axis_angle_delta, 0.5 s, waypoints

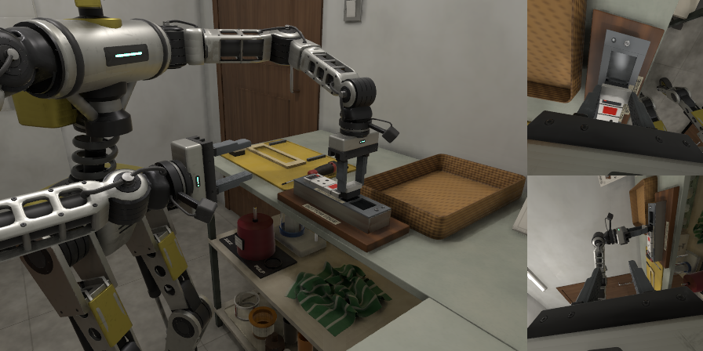R 358 -44 1029, 46 89 0, 0 0 -100, 48. L 509 222 899, 0 0 -100, -58 -82 0, 48. Base. Camera 611 -598 1246, -34 86 -37, 93 36 -2

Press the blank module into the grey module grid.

right position: 0.0 0.0 0.0; rotation: 0.60 -0.31 0.74 0.1
left position: 0.0 0.0 -1.2; rotation: -0.48 -0.41 -0.78 0.4; gripper: 3.8
base: 0.0 0.0 0.0
